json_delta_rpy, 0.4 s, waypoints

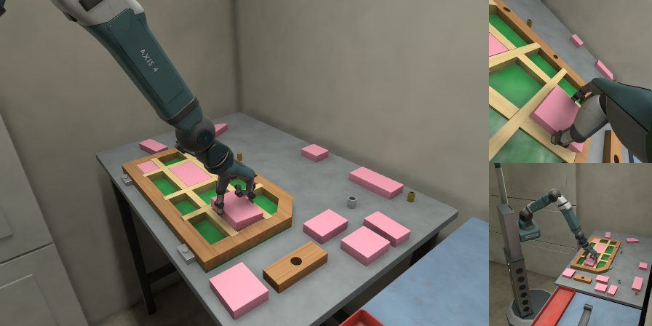R 426 -431 57, -7 9 -99, 62 -78 -11, 49, tips 15 2 124, 15 90 125, 6 44 67. Base. Camera -225 -505 524, 88 7 -48, 5 -100 -5

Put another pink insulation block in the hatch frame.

{"arm": {"position": {"x": 0.3, "y": -6.0, "z": -4.0}, "rotation": {"roll": 0.1, "pitch": -0.1, "yaw": 0.1}, "grip": 0.37, "thumb": {"thumb_x": 0.3, "thumb_y": 5.2, "thumb_z": 0.1}, "index": {"index_x": 0.6, "index_y": -5.3, "index_z": 1.0}, "middle": {"middle_x": 0.0, "middle_y": 0.0, "middle_z": -0.1}}}
